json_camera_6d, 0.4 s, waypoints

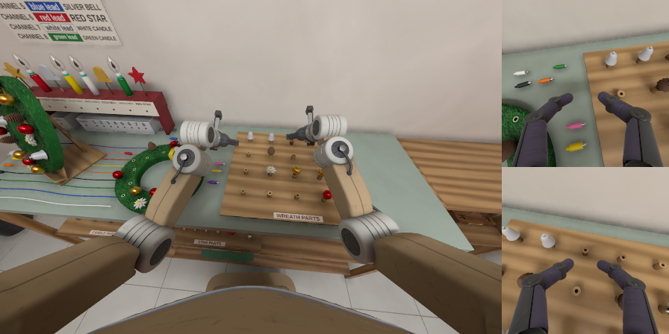R 191 -119 674, -5 -7 100, 100 -6 4, 36, tips 0 -26 146, 0 26 147. L -98 -98 655, 14 -7 99, 98 16 -13, 38, tips 0 28 146, 0 -27 147. Base. Head 0 50. Camera 541, 0 -64 -77
{"right": {"position": [0.191, -0.119, 0.674], "rotation": [-0.056, -0.996, -0.072, 0.997, -0.060, 0.045], "gripper": 0.036, "thumb": [0.000, -0.026, 0.146], "index": [0.000, 0.026, 0.147]}, "left": {"position": [-0.098, -0.098, 0.655], "rotation": [0.152, -0.985, -0.087, 0.978, 0.162, -0.132], "gripper": 0.038, "thumb": [0.000, 0.028, 0.146], "index": [0.000, -0.027, 0.147]}, "base": [0.000, 0.000, 0.000], "head": [-0.001, 0.874]}

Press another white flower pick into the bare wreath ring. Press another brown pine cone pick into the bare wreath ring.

{"right": {"position": [0.192, -0.119, 0.674], "rotation": [-0.055, -0.996, -0.072, 0.997, -0.058, 0.046], "gripper": 0.036, "thumb": [0.000, -0.026, 0.146], "index": [0.000, 0.027, 0.147]}, "left": {"position": [-0.097, -0.098, 0.654], "rotation": [0.153, -0.984, -0.089, 0.978, 0.163, -0.130], "gripper": 0.038, "thumb": [0.000, 0.027, 0.146], "index": [0.000, -0.026, 0.147]}, "base": [-0.005, -0.052, -0.166], "head": [0.000, 0.874]}
